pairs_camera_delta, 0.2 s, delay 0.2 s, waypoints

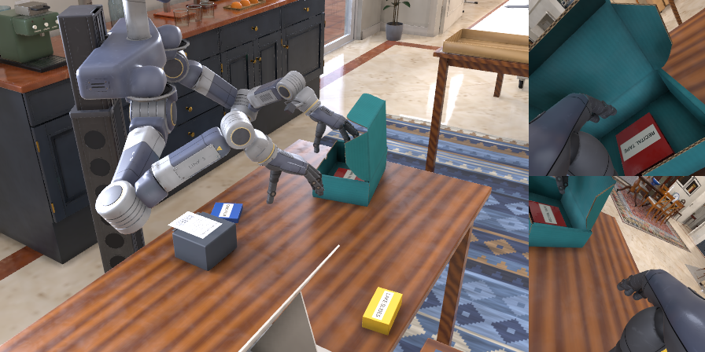R 70 42 1337, 12 86 50, 95 -25 20, 96, tips 15 -12 123, 21 106 124, 4 106 125, -12 107 122, -28 104 102. L 217 -81 1668, 20 89 40, -90 0 44, 96, tips 15 15 121, 21 -104 125, 4 -109 124, -13 -110 120, -28 -106 100. Base. Camera 1596, -3 -88 -48

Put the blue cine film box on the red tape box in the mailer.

R: position x=+0 y=+0 z=+0 rotation rx=-0.5 ry=+0.4 rz=+0.7 thumb thumb_x=+0 thumb_y=+0 thumb_z=+0 index index_x=+0 index_y=+1 index_z=+0 middle middle_x=+0 middle_y=-1 middle_z=+0 ring ring_x=+0 ring_y=-1 ring_z=+0 little little_x=+0 little_y=+0 little_z=+0 | L: position x=-76 y=-24 z=+25 rotation rx=-0.7 ry=+0.4 rz=-0.9 thumb thumb_x=+0 thumb_y=+1 thumb_z=+1 index index_x=+0 index_y=-5 index_z=-2 ring ring_x=+0 ring_y=-1 ring_z=+0 little little_x=+0 little_y=+0 little_z=+0 | base forward=+0 left=+0 turn_left=+0.0
